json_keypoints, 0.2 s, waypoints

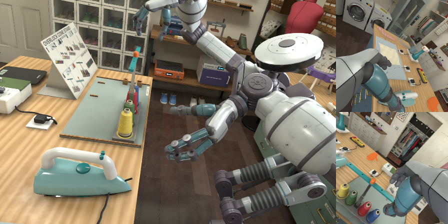R 710 -64 1273, 13 2 -99, 97 19 13, 69, tips 21 14 153, 33 103 155, 9 103 155. L 602 433 1164, 89 -14 -43, -4 -97 23, 119, tips 21 14 152, 30 -130 154, 6 -130 154. Base. Camera 684 951 1523, -9 -85 -51, -98 0 18
{"right": {"points": [694.6, -66.8, 1391.7, 666.8, -72.3, 1266.9, 753.3, -55.8, 1278.5], "thumb": [21.0, 13.6, 153.4], "index": [33.4, 102.7, 154.7], "middle": [8.8, 103.0, 154.5]}, "left": {"points": [494.3, 449.0, 1215.1, 598.9, 365.1, 1179.7, 604.4, 500.4, 1148.3], "thumb": [21.4, 13.5, 151.9], "index": [29.9, -129.6, 153.6], "middle": [5.8, -130.1, 154.5]}, "base": [0.0, 0.0, 0.000]}

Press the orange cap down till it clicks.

{"right": {"points": [673.5, -116.5, 1381.6, 637.0, -124.1, 1255.2, 742.8, -103.9, 1270.3], "thumb": [21.0, 2.1, 153.4], "index": [33.4, 113.8, 154.7], "middle": [8.8, 113.9, 154.5]}, "left": {"points": [496.8, 449.7, 1213.7, 601.6, 366.2, 1178.0, 606.6, 501.5, 1146.8]}, "base": [0.0, 0.1, 0.000]}
